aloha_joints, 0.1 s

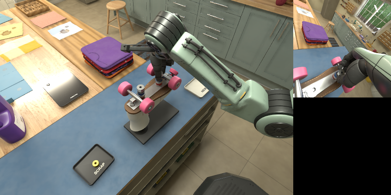R joints -26 21 104 -39 -111 60, 605 131 265, 1 0 -100, 61 -80 0, 19, tips 19 36 149, 31 74 150, 8 74 150, -13 51 68. Torso joints 841. Camera 269 484 704, 49 -42 -76, -68 -74 -3
[-0.461, 0.370, 1.813, -0.684, -1.939, 1.049, 0.17, 0.019, 0.036, 0.149, 0.031, 0.074, 0.150, 0.008, 0.074, 0.150, -0.013, 0.051, 0.068, 0.841]

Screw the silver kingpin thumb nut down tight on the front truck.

[-0.462, 0.378, 1.801, -0.690, -1.950, 1.055, 0.17, 0.019, 0.037, 0.148, 0.031, 0.076, 0.150, 0.008, 0.076, 0.149, -0.013, 0.051, 0.068, 0.841]
